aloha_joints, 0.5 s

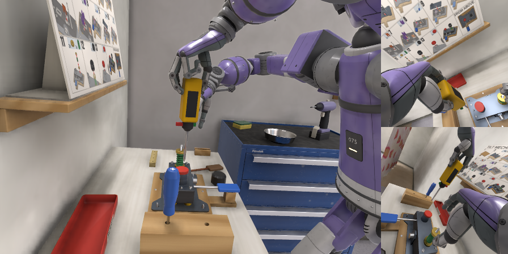R joints 44 94 -35 122 137 -30 -61, 413 -237 217, 19 32 -93, 51 77 37, 71, tips 15 3 124, 24 87 125, 6 91 125, -10 40 66. L joints 138 11 -93 103 78 -91 97, 466 -72 343, -2 0 -100, -100 -9 2, 35, tips 15 -20 125, 24 -71 126, 6 -71 125, -10 -43 56. Torso joints 453. Base. Camera 552 501 403, -16 -95 -26, -99 14 9
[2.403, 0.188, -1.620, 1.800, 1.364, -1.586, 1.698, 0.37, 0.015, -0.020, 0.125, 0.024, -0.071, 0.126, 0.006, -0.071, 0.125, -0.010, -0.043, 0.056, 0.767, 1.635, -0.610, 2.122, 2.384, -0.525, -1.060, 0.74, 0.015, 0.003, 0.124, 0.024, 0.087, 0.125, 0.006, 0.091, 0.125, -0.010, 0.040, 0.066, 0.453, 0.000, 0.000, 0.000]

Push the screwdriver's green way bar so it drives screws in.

[2.295, 0.373, -1.556, 1.921, 1.365, -1.260, 1.068, 0.22, 0.020, -0.064, 0.106, 0.021, -0.047, 0.118, 0.005, -0.049, 0.116, -0.010, -0.043, 0.056, 0.710, 1.740, -0.620, 1.968, 2.330, -0.530, -0.963, 0.53, 0.015, 0.011, 0.124, 0.024, 0.083, 0.125, 0.006, 0.084, 0.125, -0.010, 0.040, 0.067, 0.454, 0.000, 0.000, 0.000]
